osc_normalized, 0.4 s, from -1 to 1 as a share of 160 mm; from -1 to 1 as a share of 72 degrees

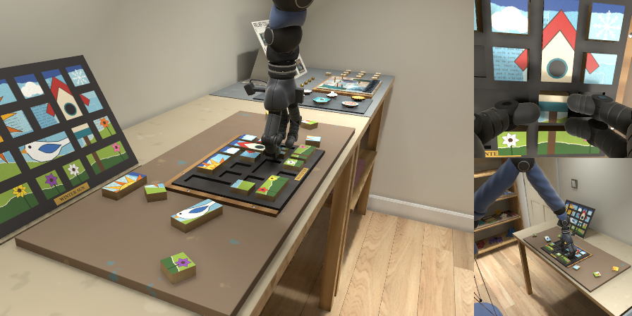R 413 -794 845, -5 -6 -100, -49 -87 8, 29, tips 0 -26 159, 15 25 160, -15 25 160. Base. Camera 594 104 1190, -8 -92 -38, -100 8 3

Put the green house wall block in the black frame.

[0.002, 0.000, -0.011, 0.023, -0.014, 0.001, 0.81, 0.000, 0.000, 0.000, 0.000, 0.000, 0.000, 0.000, 0.000, 0.000, 0.000, 0.000, 0.000]
